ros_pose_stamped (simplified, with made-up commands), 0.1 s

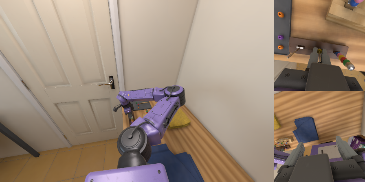R 355 46 496, 0 0 -100, 0 -100 0, 94. L 64 607 53, 23 2 -97, 6 -100 -1, 14. Base. Head 84 33. Camera 59 88 636, 9 83 -55, 99 -10 0
right_pose: {position: {x: 0.3553, y: 0.0457, z: 0.4964}, orientation: {x: -1.000, y: 0.000, z: 0.001, w: 0.001}}
right_gripper: {position: 0.0940}
left_pose: {position: {x: 0.0644, y: 0.6068, z: 0.0532}, orientation: {x: -0.993, y: -0.029, z: -0.114, w: 0.006}}
left_gripper: {position: 0.0137}
base: {forward: 0.0000, left: 0.0000, turn_left: 0.000}
head: {pan: 1.466, tilt: 0.577}

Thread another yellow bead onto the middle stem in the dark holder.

right_pose: {position: {x: 0.3553, y: 0.0466, z: 0.4964}, orientation: {x: -1.000, y: 0.000, z: 0.001, w: 0.000}}
left_pose: {position: {x: 0.0647, y: 0.6069, z: 0.0521}, orientation: {x: -0.993, y: -0.029, z: -0.114, w: 0.006}}
left_gripper: {position: 0.0237}
